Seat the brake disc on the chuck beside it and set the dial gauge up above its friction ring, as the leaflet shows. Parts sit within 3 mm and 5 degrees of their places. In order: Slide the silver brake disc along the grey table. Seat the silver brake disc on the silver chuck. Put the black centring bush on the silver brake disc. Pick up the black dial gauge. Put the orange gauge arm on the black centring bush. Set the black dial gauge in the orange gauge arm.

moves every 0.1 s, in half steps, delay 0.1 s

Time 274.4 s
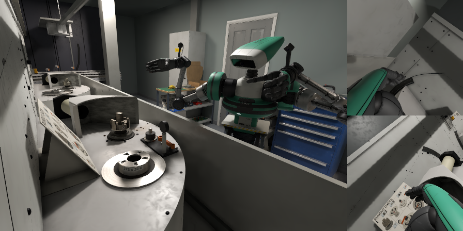C518 R479511507466516407406501535096t515488623i521606624m504606625r487607622l472604602e514580578 L574519402403521492492498600096t515512623i521394624m504394625r487393622l472396602e691554424

hold
R501492502e496502482 L501492502
R501478504e491498455 L501476502e494490502
R501460502e489486436 L501460502e491480503
R500452500e491476431 L501454502e491470505
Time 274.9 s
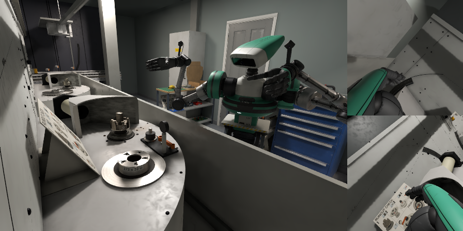C518 R479507508466516407406501535096t515488623i521606624m504606625r487607622l472604602e513580574 L574516402403521492492498600096t515512623i521394624m504394625r487393622l472396602e691553424

R502454499e497474429 L500454500e496464506
R501466497e505482428 L499464498e498468507
R499482496e508494430 L499484496
Re505504447
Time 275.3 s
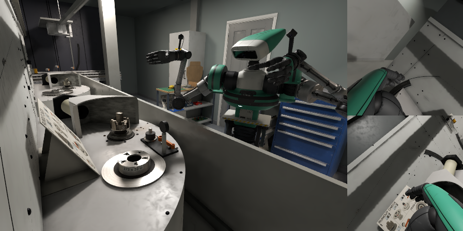C518 R479498508466516407406501535096t515488623i521606624m504606625r487607622l472604602e512575559 L574507402403521492492498600096t515512623i521394624m504394625r487393622l472396602e689546425

hold
hold
hold
hold
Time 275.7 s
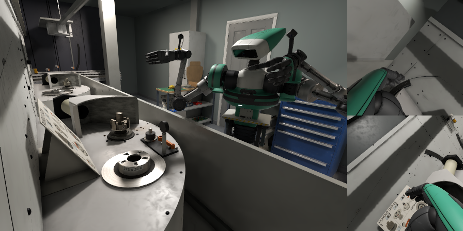C518 R479499507466517407406501535096t515488623i521606624m504606625r487607622l472604602e512576552 L574507402403521492492498600096t515512623i521394624m504394625r487393622l472396602e689545425

Lt507496501i500497499m500499500
Lt537474501i501491496m500491499r500496499
Lt558443487i503475486m500478495r499487495l497496497
Lt551418467i505470479m500461483r497472485l494491493
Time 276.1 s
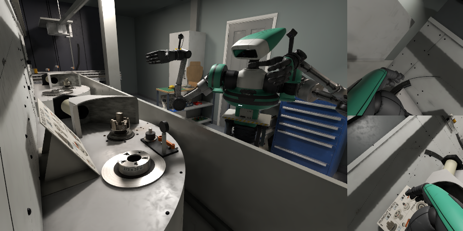C518 R479499507466516407406501535096t515488623i521606624m504606625r487607622l472604602e512576552 L574507402403521492492498600095t538499625i522390622m504388625r487391621l472396602e689545425

Lt511412453i505470475m500464479r496469480l490484486
Lt486438464i503484485r496479484l491484485
Lt480468481i501495495m501491491l494492492
Lt490491495i500501501m501498498r499498498l497497497
